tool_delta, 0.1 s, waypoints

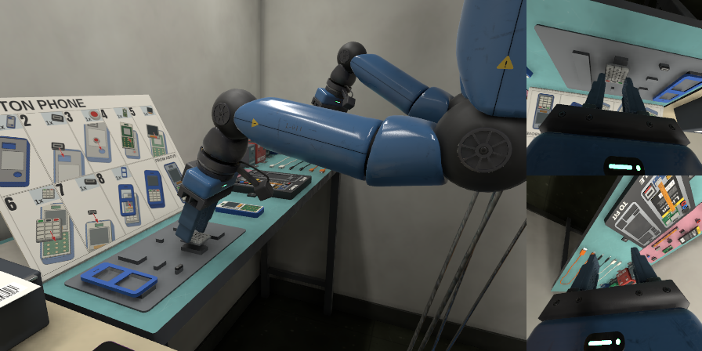R 162 124 991, -30 91 30, -89 -15 -44, 58. L -125 242 555, -38 91 17, -41 0 -91, 32. Base. Camera 284, 0 25 97, 100 -1 0

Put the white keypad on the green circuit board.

R500500501 L496483490500500500498 B500500500
